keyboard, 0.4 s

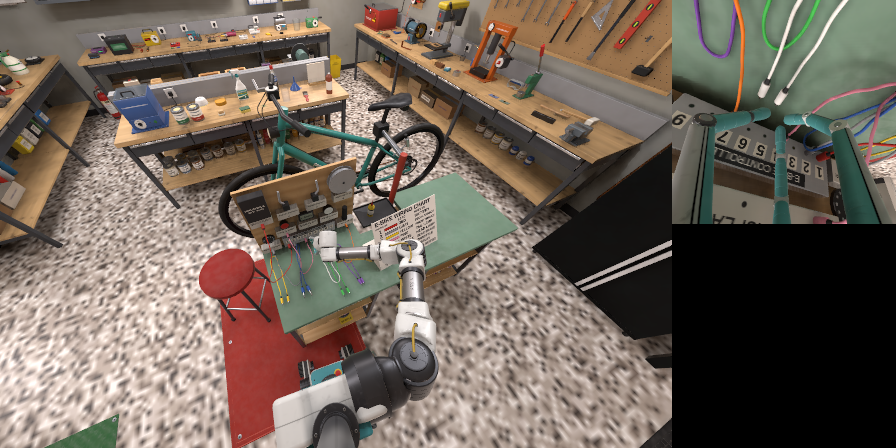R -129 1107 659, -29 87 39, -89 -10 -44, 19, tips 0 -28 199, 6 3 200, -13 2 201. Base. Camera 1167, -1 81 59, 100 1 0

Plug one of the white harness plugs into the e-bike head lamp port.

> d1 f9 s1
